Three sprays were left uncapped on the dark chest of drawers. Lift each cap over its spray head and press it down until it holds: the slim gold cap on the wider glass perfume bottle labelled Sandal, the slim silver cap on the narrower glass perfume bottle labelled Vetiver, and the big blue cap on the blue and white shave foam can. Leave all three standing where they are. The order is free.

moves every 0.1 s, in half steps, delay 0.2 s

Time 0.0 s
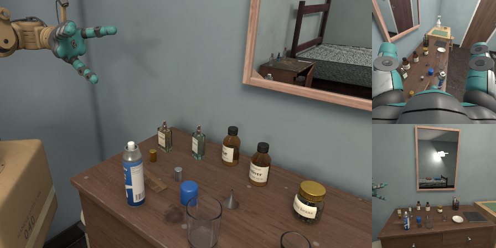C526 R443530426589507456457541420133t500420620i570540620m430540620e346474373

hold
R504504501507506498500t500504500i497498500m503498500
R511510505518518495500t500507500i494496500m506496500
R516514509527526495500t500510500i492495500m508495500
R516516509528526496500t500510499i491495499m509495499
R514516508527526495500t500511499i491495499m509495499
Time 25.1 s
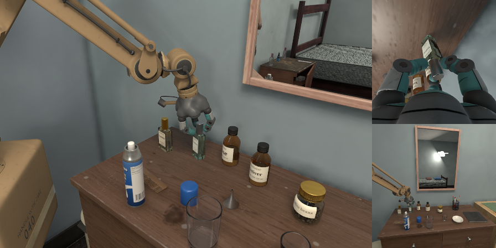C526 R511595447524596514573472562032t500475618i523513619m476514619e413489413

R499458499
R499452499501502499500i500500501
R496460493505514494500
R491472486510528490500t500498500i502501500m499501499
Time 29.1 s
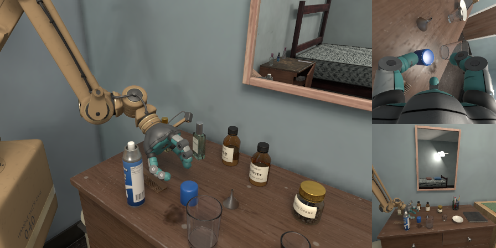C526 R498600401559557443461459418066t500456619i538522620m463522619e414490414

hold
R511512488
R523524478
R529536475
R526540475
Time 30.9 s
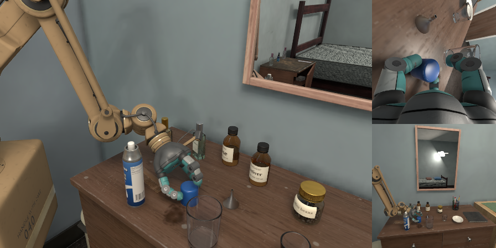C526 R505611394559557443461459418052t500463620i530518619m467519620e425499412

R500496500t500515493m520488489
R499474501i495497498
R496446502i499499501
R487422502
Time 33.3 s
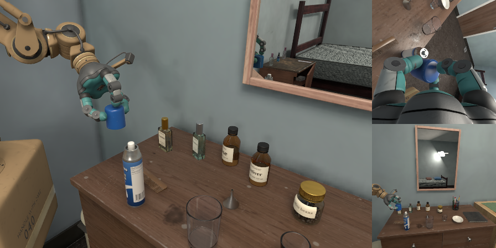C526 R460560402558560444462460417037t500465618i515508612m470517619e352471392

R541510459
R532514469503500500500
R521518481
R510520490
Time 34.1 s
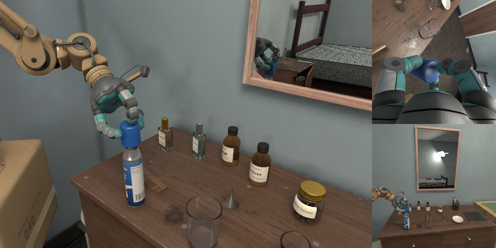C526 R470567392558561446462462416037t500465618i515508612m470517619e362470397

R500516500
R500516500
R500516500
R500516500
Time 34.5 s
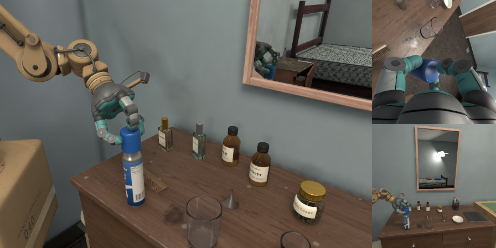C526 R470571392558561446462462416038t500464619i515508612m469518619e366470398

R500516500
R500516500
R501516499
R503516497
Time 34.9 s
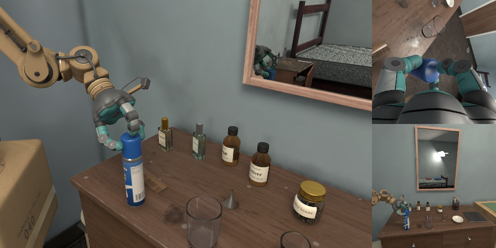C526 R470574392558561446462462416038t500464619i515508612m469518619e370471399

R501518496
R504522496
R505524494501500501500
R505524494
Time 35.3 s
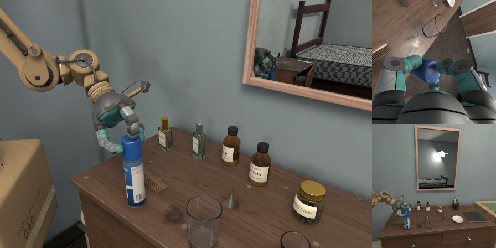C526 R470576392558561446462462416038t500464618i515508612m470518619e374471400

hold
hold
R503512497
R501502499
R500496500
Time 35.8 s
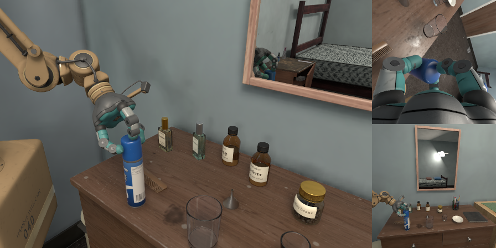C526 R470576392558562446462462416038t500464618i515508612m470518618e374471400

R500490500
R500490500
hold
hold
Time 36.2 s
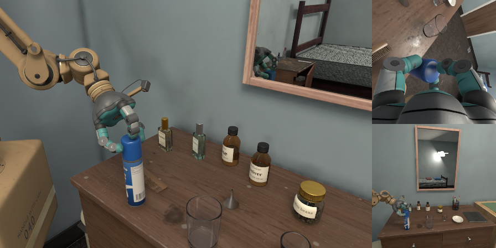C526 R470575392557562446462462416038t500464618i515508612m469518619e371471400

hold
R500504500
R500510500t500512495i500500499m516491492
R500508500t500504499i500500499m506497498
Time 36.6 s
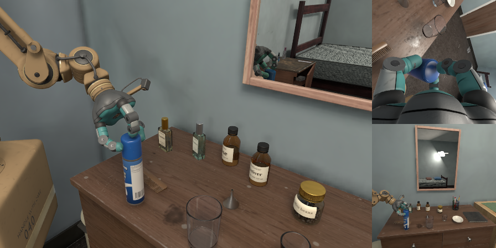C526 R470575392557562446462462416038t500464618i515508612m469518619e371471399

Rt500499500i501500500m500500501
Rm499500500
Ri502501501
Rt500500499m499501500
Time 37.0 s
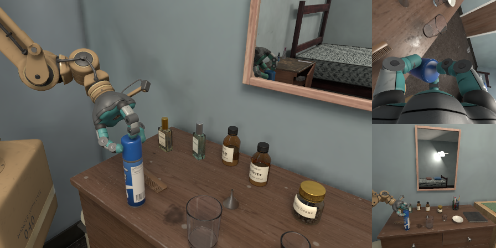C526 R470576392558562446462462416040t500462619i515508611m469518619e372471400

Rt500498500i503502501m497502500
Rt500492500i511506504m493504500
Rt500490501i517510506m492505500
Rt500493501i517510506m495503500
Rt500499500i514508504m498501500
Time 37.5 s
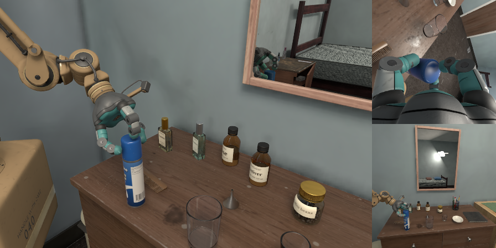C526 R470576392557562446462462416051t500457619i521512614m464521619e373471400

Rt500502500
R500498500t500503500i505503501
R500488500i503502501
R500478500
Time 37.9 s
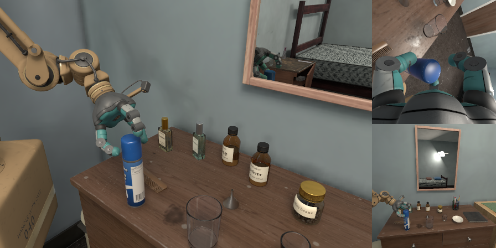C526 R470576392557562446462462416068t500454619i536521618m461523619e373471400

R499468499
R499460499
R497446500
R494434500
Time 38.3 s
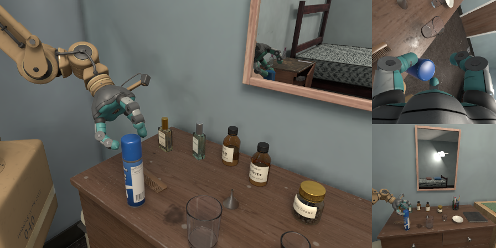C526 R470571392557562446462462416068t500455619i538522619m461523619e367470398

R486422500
R477416501
R465418500
R453424500
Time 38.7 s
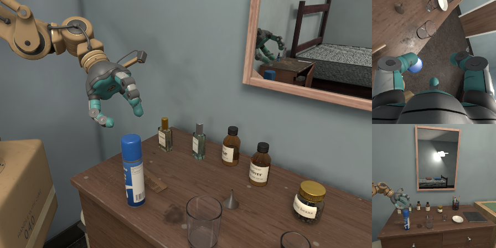C526 R468555392557562446462462416068t500455619i538522619m461523619e352471394

R442436500
R438448502
R448464503
R460478501
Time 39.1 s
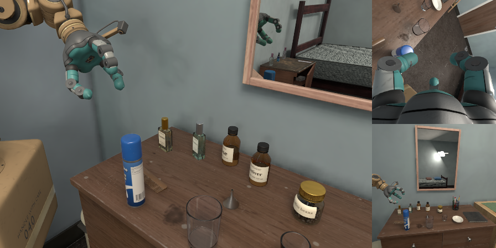C526 R457540392557562447462462416068t500455619i538522619m461523619e332475386

R480490501
R493498499
hold
R500500500
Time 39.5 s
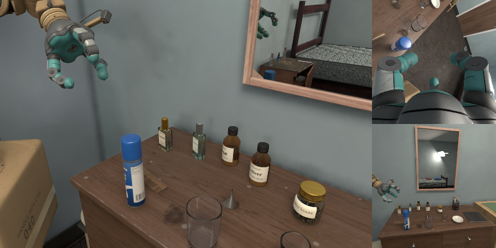C526 R450536392558562446462462416068t500455619i538522619m461523619e321481380

hold
hold
hold
hold
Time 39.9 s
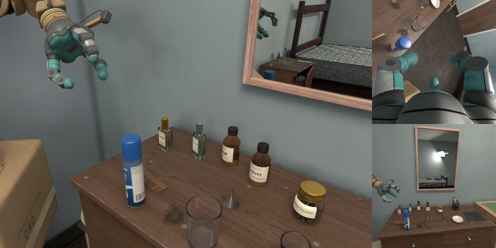C526 R450536392558562446462462416068t500455619i538522619m461523619e321481380

hold
hold
hold
hold
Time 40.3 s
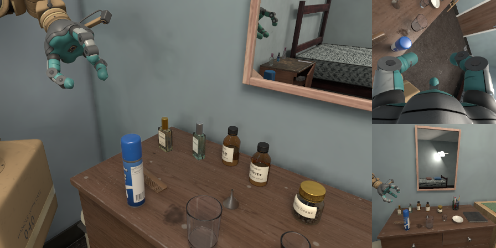C526 R450536392557562446462462416068t500455619i538522619m461523619e321481380

done
